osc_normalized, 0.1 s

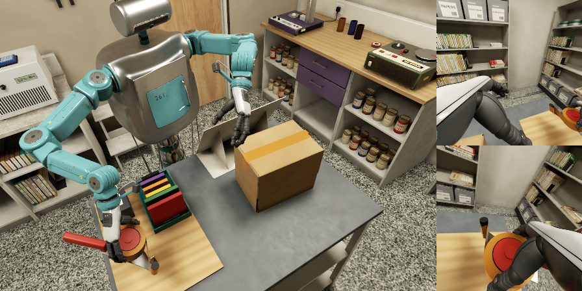R 508 -481 185, 10 23 -97, 54 -83 -14, 96, tips 15 -10 123, 21 108 121, 4 109 126. L 585 -109 434, -16 -65 -74, -97 25 0, 96, tips 15 12 123, 21 -105 124, 4 -106 125. Base. Camera 1038 -538 972, -54 48 -69, 71 70 -7

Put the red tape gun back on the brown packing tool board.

[0.012, -0.034, -0.007, 0.017, -0.062, -0.189, -0.84, 0.000, 0.000, 0.000, 0.000, 0.000, 0.000, 0.000, 0.000, 0.000, 0.000, 0.000, 0.000, 0.000, 0.000, 0.000, -1.00, 0.000, 0.000, 0.000, 0.000, 0.000, 0.000, 0.000, 0.000, 0.000, 0.000, 0.000, 0.000]
